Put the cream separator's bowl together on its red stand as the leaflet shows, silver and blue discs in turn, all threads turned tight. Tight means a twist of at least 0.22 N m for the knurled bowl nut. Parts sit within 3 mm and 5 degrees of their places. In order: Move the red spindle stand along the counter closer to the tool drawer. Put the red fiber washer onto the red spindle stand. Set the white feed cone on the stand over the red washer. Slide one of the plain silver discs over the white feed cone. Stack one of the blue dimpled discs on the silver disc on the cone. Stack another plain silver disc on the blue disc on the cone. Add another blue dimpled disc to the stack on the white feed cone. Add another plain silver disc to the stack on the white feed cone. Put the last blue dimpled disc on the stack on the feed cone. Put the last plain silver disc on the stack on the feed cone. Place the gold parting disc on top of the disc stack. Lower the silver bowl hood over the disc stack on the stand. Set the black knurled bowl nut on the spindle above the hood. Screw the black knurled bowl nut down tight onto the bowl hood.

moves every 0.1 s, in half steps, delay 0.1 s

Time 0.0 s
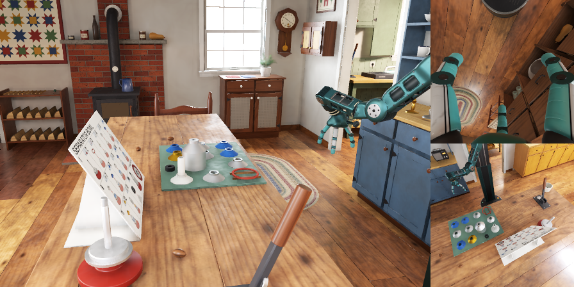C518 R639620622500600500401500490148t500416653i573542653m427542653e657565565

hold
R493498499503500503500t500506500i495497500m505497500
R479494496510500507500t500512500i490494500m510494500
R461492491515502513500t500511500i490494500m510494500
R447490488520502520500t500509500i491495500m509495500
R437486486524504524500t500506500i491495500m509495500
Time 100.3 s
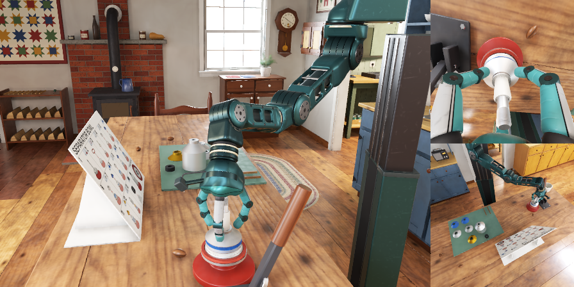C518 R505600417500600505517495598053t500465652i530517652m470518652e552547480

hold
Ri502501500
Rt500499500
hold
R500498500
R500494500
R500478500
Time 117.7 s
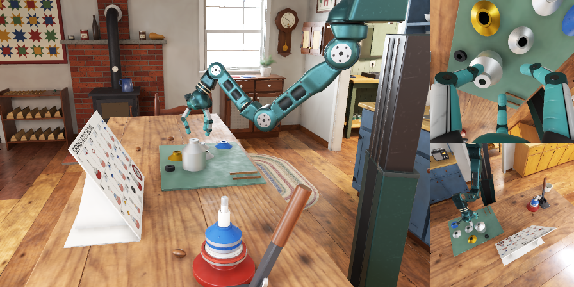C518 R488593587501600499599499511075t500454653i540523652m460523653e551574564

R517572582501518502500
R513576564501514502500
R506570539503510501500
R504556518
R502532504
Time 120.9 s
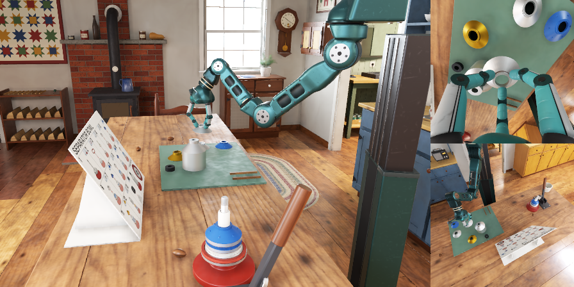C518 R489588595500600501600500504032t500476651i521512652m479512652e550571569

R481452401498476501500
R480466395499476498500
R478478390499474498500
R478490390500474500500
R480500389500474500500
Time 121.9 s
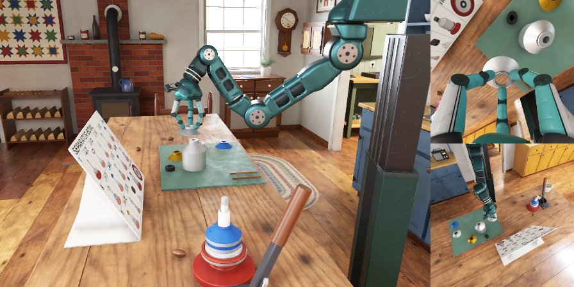C518 R479575537500600501587499549032t500476651i521512652m479512652e538566543

R497500388500474500500
R501500388498474501500
R506500388498474501500
R509498387498474501500
R514496387498476501500
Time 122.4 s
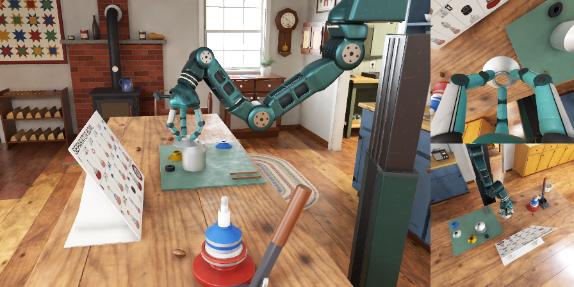C518 R478575508500600501573499568032t500476651i521512652m479512652e537564527

R518494387500476500500
R522494390500476500500
R524492391498476501500
R529490393498476501500
R534488393498478501500
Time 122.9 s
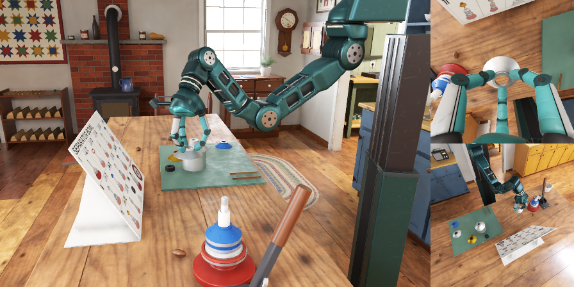C518 R483574478500600501556499583032t500476651i521512652m479512652e539559511

R538488394500478500500
R541488395500478500500
R541488395498476501500
R541488395498478501500
R542492396500478500500
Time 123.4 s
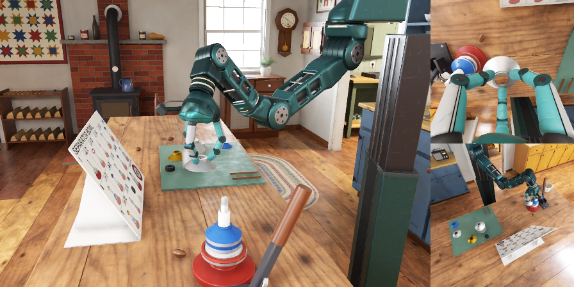C518 R493571450500600501538499593032t500476651i521512652m479512652e543553496

R542496396500480500500
R540500402498480501500
R537506410498482501500
R527516431497488499500
R517522455498492501500
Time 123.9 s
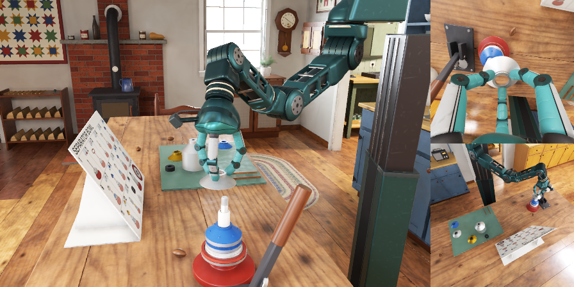C518 R503570423500600501520499598032t500476651i521512652m479512652e549543482

R506516480498496501500
hold
hold
R501498502
R503500501
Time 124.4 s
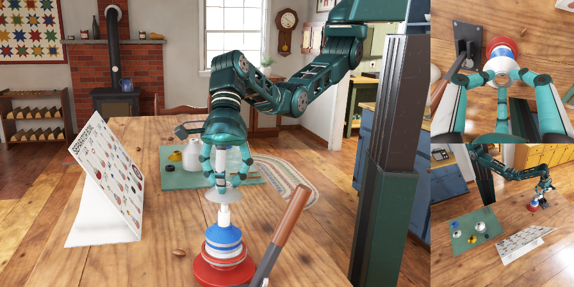C518 R506574417500600501516499599032t500476651i521512652m479512652e550541479

R503506501504500498500
R503514501508500499500t500507498m511493495
R501532502506500499500
R500552500
R501558502
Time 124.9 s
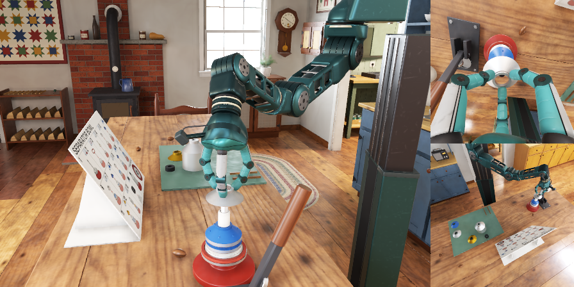C518 R506577417500600504517496599032t500476652i521512651m479512651e551540479

R500546500
R500534500
R501530502
R503532501
R500534500
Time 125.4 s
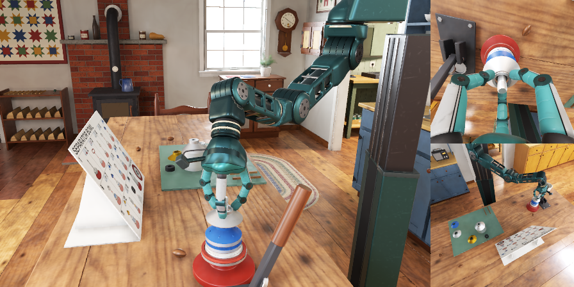C518 R506589418501600504517496599032t500476652i521512651m479512651e552546480

R500532500
R500524500
R500512500
hold
hold
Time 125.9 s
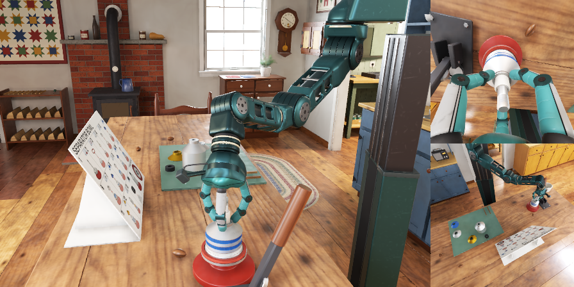C518 R506596418501600504517496599032t500476652i521512651m479512651e553548481

Rt500504499i495497498m506496498
Rt500501500i499500500m501500500
Rt500499500i501501500m499501500
Rt500498500i502501500m499501500
Rt500498500i502501500m498501500
Rt500497500i502501500m498501500
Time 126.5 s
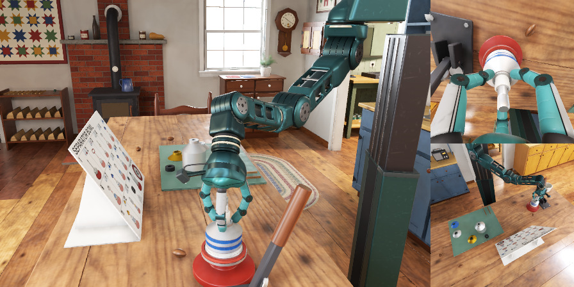C518 R506595418501600504517496599035t500475652i522513652m478513652e553548481

Rt500491500i507504500m492504500
Rt500486500i512507500m488507500
Rt500484500i515509500m485509500
hold
Rt500494500i506504500
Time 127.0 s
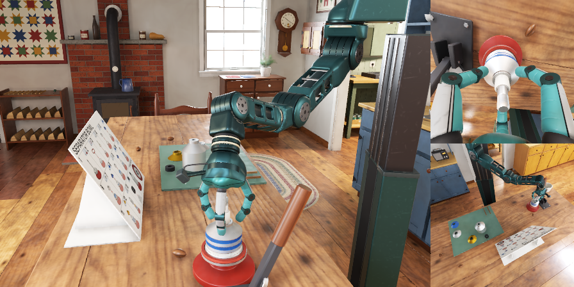C518 R506596418501600504517496599062t500460652i534519652m466519652e553548481

hold
hold
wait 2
R500498500
R500486500
R500466500
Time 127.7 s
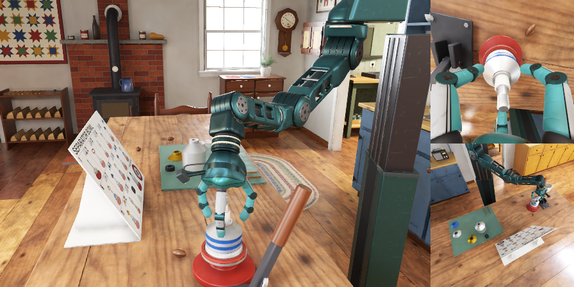C518 R506595418501600504517496599075t500454652i540523652m460523652e553548481

R500440500
R501416502
R495414524500504500500
R486432563499510498500
R479462597499516498500
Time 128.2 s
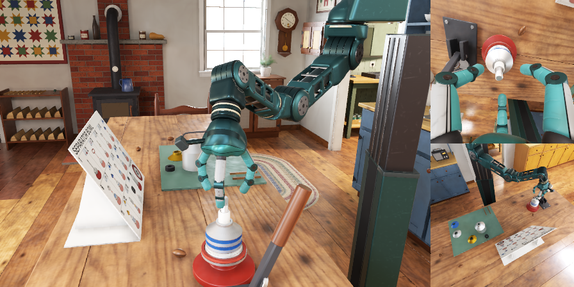C518 R506579419500600504517497598075t500454652i540523652m460523652e551543480

R475482612501518497500
R473496617502520499500
R474504619502522499500
R476508615502522499500
R476510615502522499500
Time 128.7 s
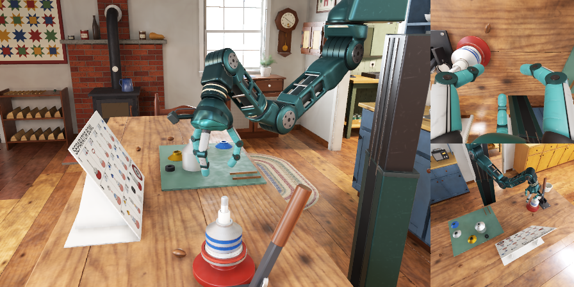C518 R499574450501600502535497594075t500454652i540523652m460523652e547556493

R475512616502524499500
R473514617501524497500
R474514614501524497500
R478514614500524500500
R483512615500526500500
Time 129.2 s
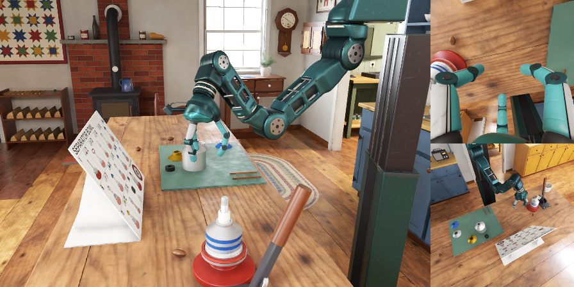C518 R492577480502600502554497584075t500454652i540523652m460523652e544565510

R486512613500526500500
R489512614502526499500
R490514616503528501500
R492512617503528501500
R499512616500528500500
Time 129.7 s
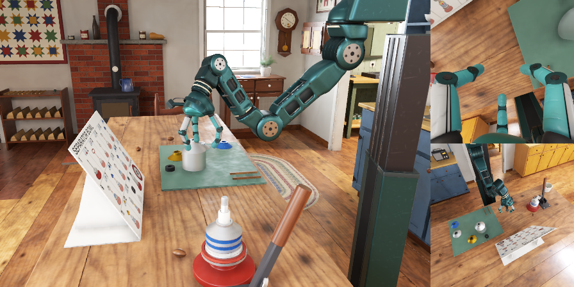C518 R489580507502600501571498570075t500454652i540523652m460523652e544571527

R501512616500528500500
R504514614500528500500
R507512615500528500500
R509512616502528499500
R513512614502530499500
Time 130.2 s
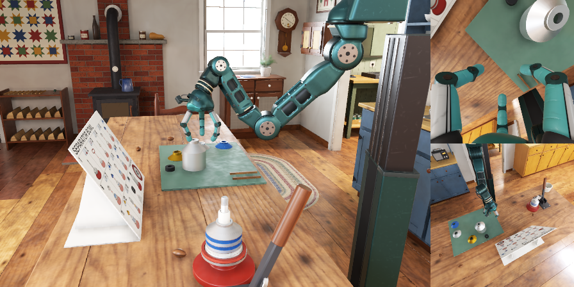C518 R490583537502600500587498549075t500454652i540523652m460523652e547575543

R515512614501530502500
R519512614501530502500
R523512612502528499500
R525512611502528499500
R525512611500528500500
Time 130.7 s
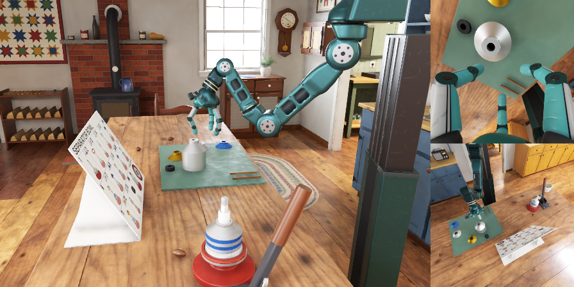C518 R495587571502600500598498522075t500454652i540523652m460523652e552578557

R528512612500528500500
R529512612503528501500
R531516611503528501500
R530520609502528499500
R529522610500526500500
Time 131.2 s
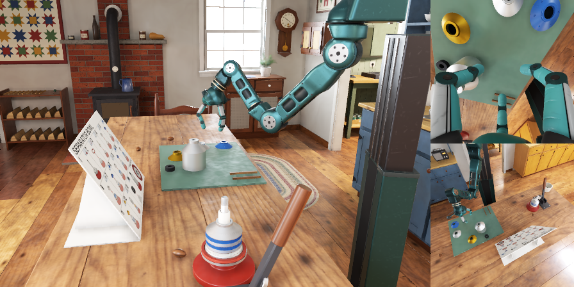C518 R503591600501600499600499496075t500454652i540523652m460523652e559577570

R529526610501524502500
R530534607503524501500
R528542603503524501500
R526552594503520501500
R521564578503516501500
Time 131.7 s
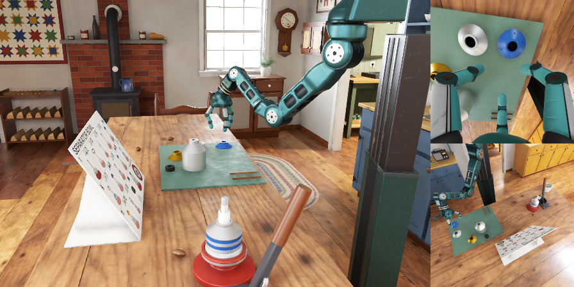C518 R509598626501600499597499476075t500454652i540523652m460523652e565575581

R516568556503512501500
R509562531
R503544512
hold
R499504498
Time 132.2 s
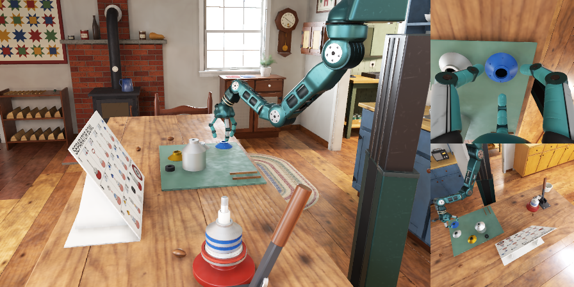C518 R513614639501600499595499467075t500454652i540523652m460523652e569576584

hold
R499500498500502500500
hold
hold
hold
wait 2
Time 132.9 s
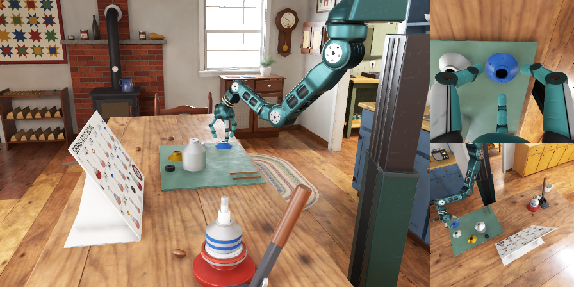C518 R513614639500600500594500467075t500454652i540523652m460523652e569576584

R498516501t500506500i496497500m505497500
R498530501501500502500t500511500i491495500m509495500
R498532501t500512500i490494500m510494500
R500524500t500512500i490494500m510494500
Rt500512500i490494500m510494500
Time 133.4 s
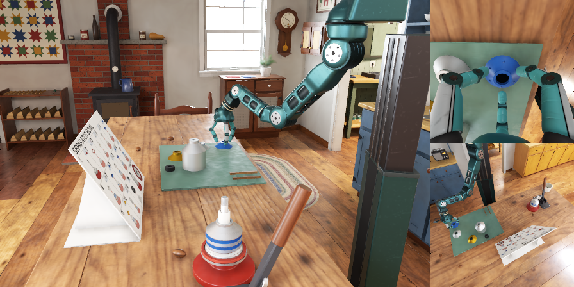C518 R513619639500600500594500467058t500464653i533519652m467519652e570577583

Rt500510500i490494500m510494500
Rt500505500i496498500m504498500
Rt500501500i496498500m499500500
R500502500t500503498i496498498m504498498
Rt500506497i493496497m507496497
R499498498t500506498
R498482496500498500500
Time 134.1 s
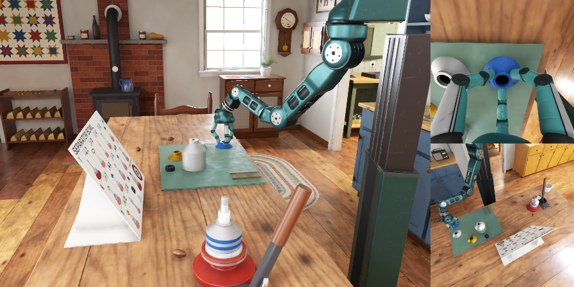C518 R513620639500600500594500467035t500476652i522513652m477514652e570577583

R497460493
R490434478500494500500t500506498i494496498m507496498
R487422460500492500500i493496497m508495497
R480420439500488500500t500507497i491495496m509495496
R472426423500484500500t500508497i490494496m510494496
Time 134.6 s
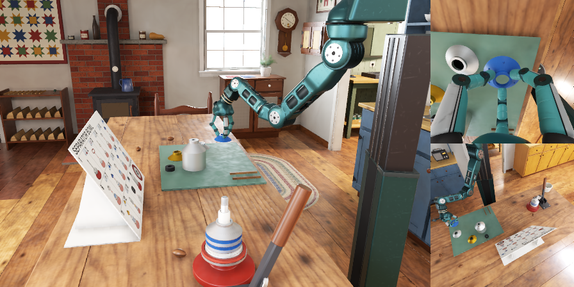C518 R511608634499600500596501470033t500477652i522513652m478513652e568576583

R467436410499480498500
R466446403499478498500
R465454402497476499500
R465460400497476499500
R464466398498476501500
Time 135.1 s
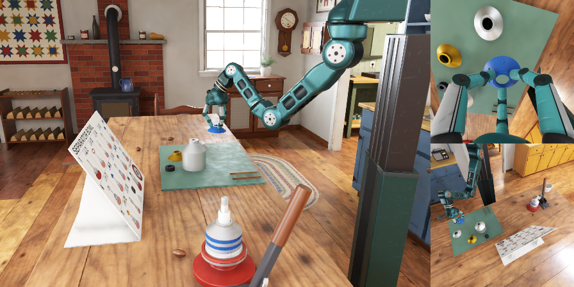C518 R503592611500600501599501488032t500477652i521512652m478513652e561576576

R465470395500474500500
R465472395499472498500
R463474396499474498500
R463478396498474501500t500509496
R466478393498474501500
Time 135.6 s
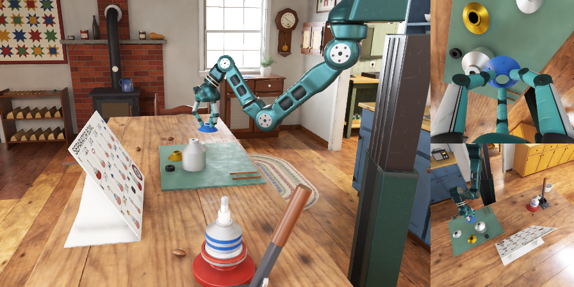C518 R494584584500600501599500511032t500477652i521512652m478513652e552574565

R468478392498472501500
R472480392500472500500
R477482392500474500500
R479480391498474501500
R482480390497472499500
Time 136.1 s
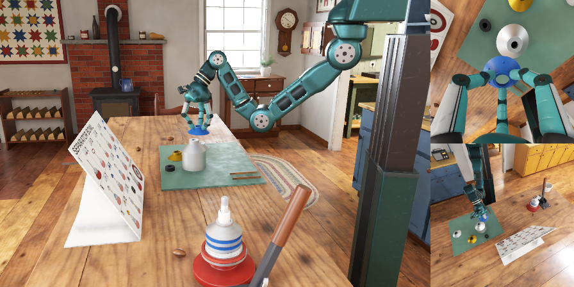C518 R486579559500600501594500533032t500477652i521512652m478513652e544572552

R485482391499474498500
R488484389500474500500
R492484388498474501500
R498484387498474501500i490494496m511493496
R503486387500474500500
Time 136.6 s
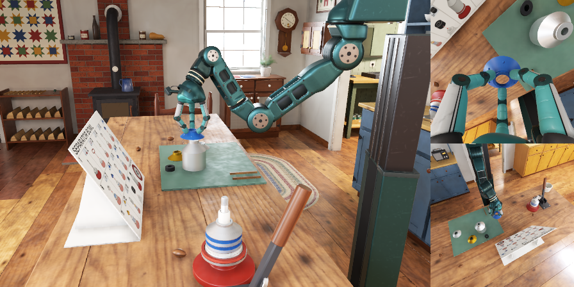C518 R482574526500600500582500557032t500477652i521512652m478513652e539567537

R506488388500474500500
R508486389498474501500
R514488387498474501500
R518488387498476501500
R523492389500476500500
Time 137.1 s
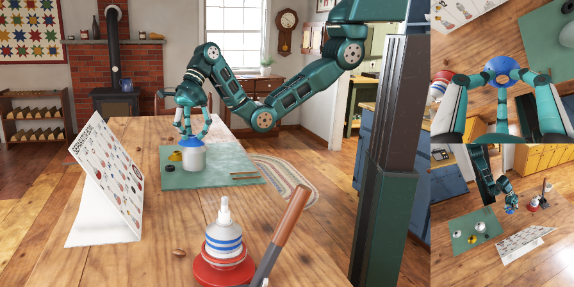C518 R483571500500600500568500573032t500477652i521512652m478513652e538563521

R526492390500476500500
R529492391498476501500
R531492392498476501500
R534494393500476500500
R536496393500476500500
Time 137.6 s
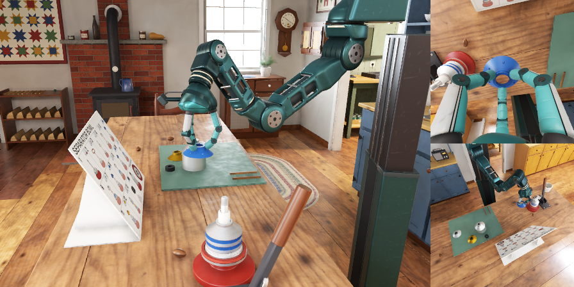C518 R491569468500600500548500587032t500477652i521512652m478513652e541558505

R536496393498478501500
R536498393498478501500
R534500393498480501500
R535502395498480501500
R533506400498482501500
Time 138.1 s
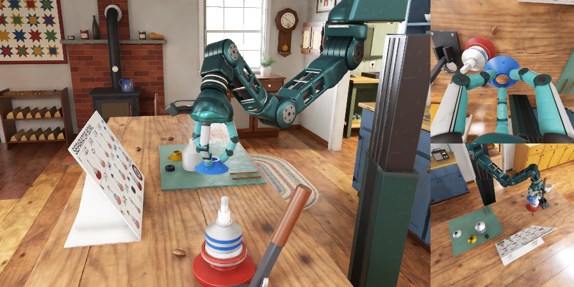C518 R500568439500600501530499596032t500477652i521512652m478513652e546550489

R530512408498484501500
R522520431498488501500
R515522454498492501500
R506516480498496501500
hold
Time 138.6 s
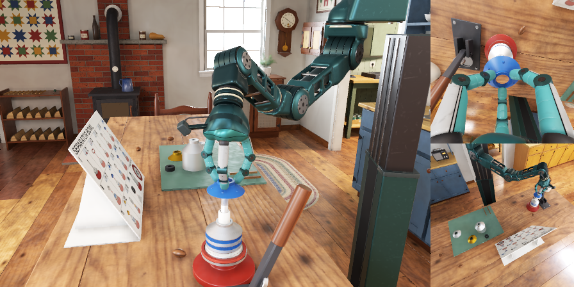C518 R507572418500600501517499599032t500477652i521512652m478513652e551542479

Ri491493496m511493495
hold
R498500501
R493504499503500497500
R491512500507500495500
